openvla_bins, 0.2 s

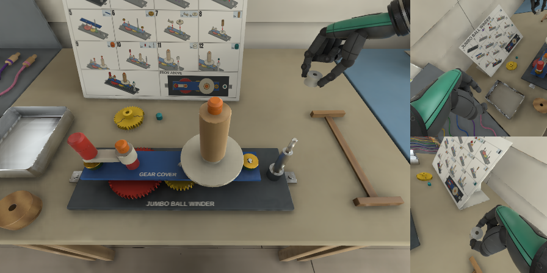R 235 -131 413, -28 73 63, -58 -65 49, 14, tips 15 26 124, 15 66 126, 6 45 64, -10 42 58, -21 41 52. L -443 -131 164, 9 64 76, -44 71 -55, 15, tips 15 -26 124, 15 -68 126, 6 -44 74, -10 -40 66, -21 -39 60. Base. Head 0 34. Camera 354, 0 -61 -79

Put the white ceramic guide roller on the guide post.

116 140 111 128 111 109 0 128 128 128 128 128 128 128 128 128 128 128 128 128 128 128 128 128 128 128 128 128 40 128 128 128 128 128 128 128 128 128 128 128 128 128 128 128 128 128 128 128 128
